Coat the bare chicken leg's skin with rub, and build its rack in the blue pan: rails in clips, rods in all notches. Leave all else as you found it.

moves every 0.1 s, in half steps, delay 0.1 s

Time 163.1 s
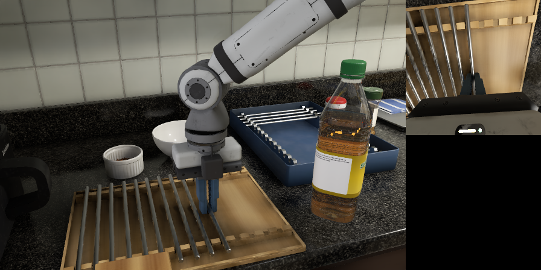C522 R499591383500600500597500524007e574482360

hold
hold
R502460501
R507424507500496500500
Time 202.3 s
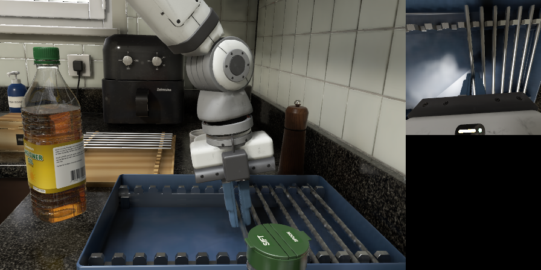C516 R517568363517598501598483505007e441451330

hold
hold
hold
hold
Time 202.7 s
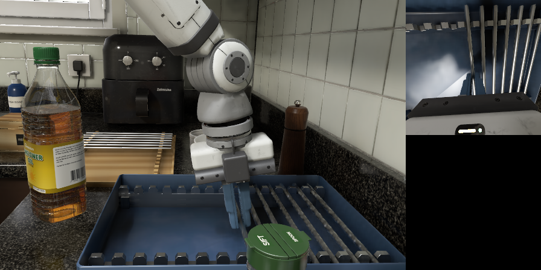C516 R517568363517598501598483506007e442452330

R500500500500500500510
R500500500500500500507
hold
hold
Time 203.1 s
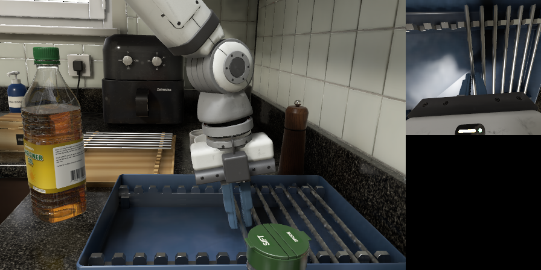C516 R517568363517598501598483506014e442452330

R493478502
R486442503500502500500
R469428531503514503500
R446448576505534508500
